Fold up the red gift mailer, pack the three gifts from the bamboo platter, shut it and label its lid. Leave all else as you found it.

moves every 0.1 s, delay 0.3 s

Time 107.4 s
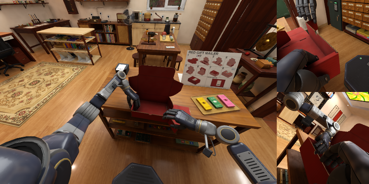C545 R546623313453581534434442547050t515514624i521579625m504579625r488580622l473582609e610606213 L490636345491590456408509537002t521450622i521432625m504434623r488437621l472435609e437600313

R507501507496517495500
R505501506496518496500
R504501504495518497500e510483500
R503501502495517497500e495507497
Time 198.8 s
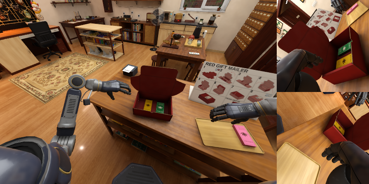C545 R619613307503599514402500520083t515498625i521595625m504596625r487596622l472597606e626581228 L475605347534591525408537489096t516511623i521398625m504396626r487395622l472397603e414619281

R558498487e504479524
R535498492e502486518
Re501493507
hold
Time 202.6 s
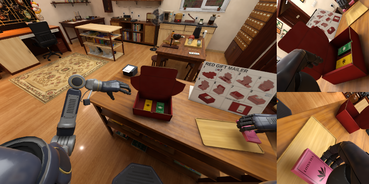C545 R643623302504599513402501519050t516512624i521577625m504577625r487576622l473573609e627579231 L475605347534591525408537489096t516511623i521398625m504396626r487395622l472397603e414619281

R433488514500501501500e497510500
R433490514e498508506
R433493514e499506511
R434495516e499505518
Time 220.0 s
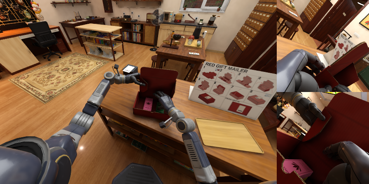C545 R534626352473571565473430566095t516494625i521604625m504604626r488605622l473600604e572634231 L513598369581519445444503417023t515471623i521434625m504434624r487435622l472434609e431609304

Rt497476489 Lt500498500i500503500m500502500
Rt497476489 L501500501t501487497i500509498m500506499r500503499
L502500501t501485495m500506498
Rt497477490 L503500502t501484495i499511497m500507498r500503499l500502500
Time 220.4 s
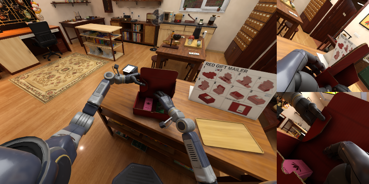C545 R534626352473571565473430566096t515493625i521604625m504604626r488605622l473600604e572634231 L513598369582519445444503417024t515472624i521434625m504434625r487436621l472436609e431609304

L502499502i499511497m500507498r500501500l500503500
Rt498477490 L501499502t501492498
Rt498478490 L501500503t501490497i500510497m501506498l500502500
L501500502t501488496i500510496m501506498r500501500l500502500
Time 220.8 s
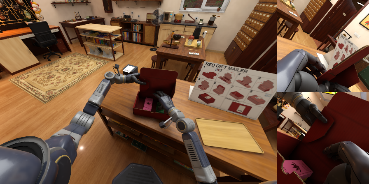C545 R533626352473571565473430566096t515493625i521604625m504604626r488605622l472601604e572634231 L514598369581519445444503417007t515462621i521440624m504439624r487439620l472438609e432609305

Rt498478491 Lt501486495i500511496l500502500
Lt502484495i499512496m500506498l500502500
Rt498479491 Lt502483494i499512496r500501500
Lt502482493i499514495m500508497l500501500
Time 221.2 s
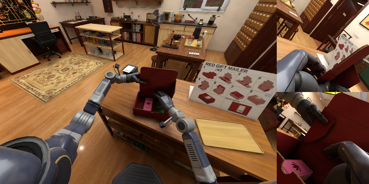C545 R533626352473571565473430566096t515493625i521604625m504604626r488605622l472601604e572634231 L514598370582519445444503417006t515463622i521441624m504441624r487439621l472440609e432608306

Lt502480492i500515494m500509497r500501500l500502500
Rt498478491 Lt502479491i500516494r500502500
L501500499500501501500t502477490m501510496
Lt503475489i499516493r500502500l500501500
Lt503474489i498517493r500502500
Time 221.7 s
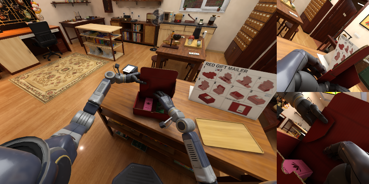C545 R534626352473571565473430566096t515493625i521604625m504604626r488605622l472601604e572634231 L514598370582519445444503417006t515463623i521442624m504442624r487441621l472443609e432608306

R499510502t498494497i500494501m500496500r500496500l500496502 Lt503473487i498518492m500511495l500501500
R498502499t499508500i500485501m500489500r500488500l500490504 L502500500498500500500t503471487i498519492m500512495r501503499
R496492496t500509500m500489500l500495502 L502500499496500500500t503470486l500501500
R495480491502498500500i500497500m500490500r500491500l500496502 L501500497t503469485i497519491m500512494
R494474485502497500500i500498500m500495500 L499501494t503468484i497520491
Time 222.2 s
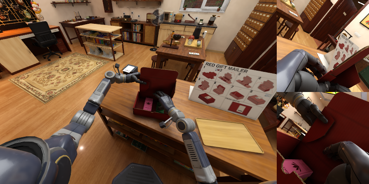C545 R534626351473572564473430566094t515494625i521602625m504603626r488604622l472600605e572634231 L514598370581519445444502418005t515463623i521443625m505442625r487443621l472444609e432608306

R494471479501492501500t500496499i500499500m500500499l499501500 L499502492501501500500t504467483i500521490m501513493r500503499
R492470475500487501500t500505501i499491500m500496500r500499500 L499503492502501500500
R493473473500486499500t500501499i500499500m500499500 L499501493502500500500t504465481
R495479472498490497500t500500499 L499502495502500500500
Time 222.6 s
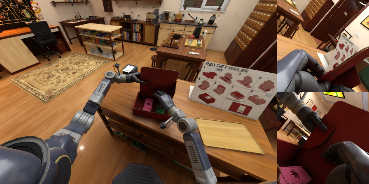C545 R531618346471571564470430564072t515503625i521591626m504590625r488591622l473591609e573634230 L513598369581518445444500417005t515463623i522444624m504442625r488443621l472445609e431609304

R505485470494496491500t500498499 L499503496t505464480i501521489m500513493r500504499
R516489469491501484500t500507500i500496500m500498500
R526492471489504481500t501521500i499489500m500494500 L500503496501501501500
R533491476488506482500t499500500i500502500m500501500 L499502495504501500500
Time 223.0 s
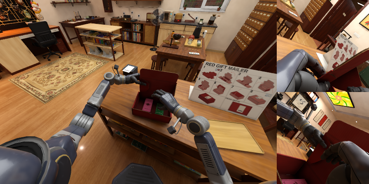C545 R528608336463573558458431560069t515504625i521588626m504589625r488590622l472592608e582631231 L513598367582519445444503417004t515463623i518444624m505443624r488443621l472445609e430610303

R539486481489509488500 L498503492506500499500i498520490r501505498
R541480485491513495500t499489499 L498504489508500499500
R539475487492518499500m500501500 L498506487510501498500
R533470490492521502500e534464524 L498507486512501498500e498510488
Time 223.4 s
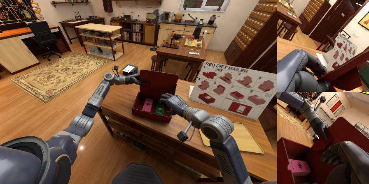C545 R541603323488589545447456572059t515512625i521585626m504587625r488590622l472592608e599621238 L513598366582521446444508418004t516463623i522445624m506443624r488443621l472445609e430612301

R518464497494523505500e534452543 L498509485514501498500e498511486
R501459502496523506500 L497511484515500497500
R486460506498522506500e513433573 L498513484515500497500
R476466510500520505500e502424568 L498515485514501498500
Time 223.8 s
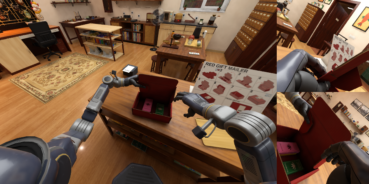C545 R557592318499593536470466589070t515505624i521589626m504589625r488590622l472592608e613606249 L511600361583527451445524420004t516463623i520445624m505443624r488443621l472445609e429617296

R466481515501516504500e493425556 L499516486514501498500
R459497518501511502500e482431546 L500517488513500498500
R456506520500508501500e472437540 L501516490510500499500t504464481m499514494r500506497l501502499
R454508522500506500500e464443537 L501515493508501500500
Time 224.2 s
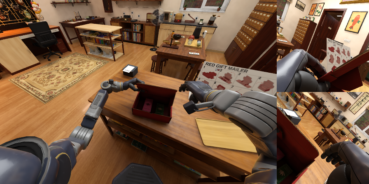C545 R552578320501594534498467594070t515504624i521589626m504589625r488590622l472592608e616584272 L510603356584532457446543427005t516463623i520445624m506442624r488443621l472445609e431621290

R456510523500505500500e458452531 L502514495506501500500
R459511523500505500500e457471528 L503512498503500501500
R468512520500505501500e461492523 L503510499501500502500t505463480i500518491
R476513517500504501500e470502517
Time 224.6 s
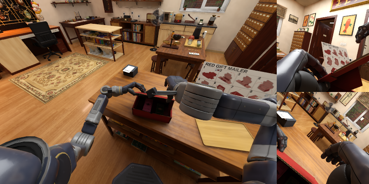C545 R531580330506594534512466593070t515504624i521589626m504589625r488590622l472592608e600550294 L509607352586536463449559437005t515464624i520445624m504442625r488442621l472445609e433626285

R484514515500503501500 L504507501
R489514513500503500500
R494509507
hold
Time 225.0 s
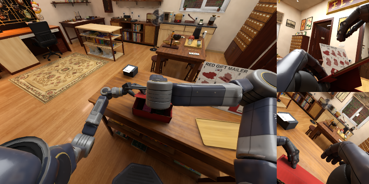C545 R518585339508594533519466592070t515505624i521589626m504589625r488590622l472592608e586549302 L509608351586536465449562440005t514464624i518446624m504442625r488442621l472445609e433626284

hold
hold
Rt501498501
hold
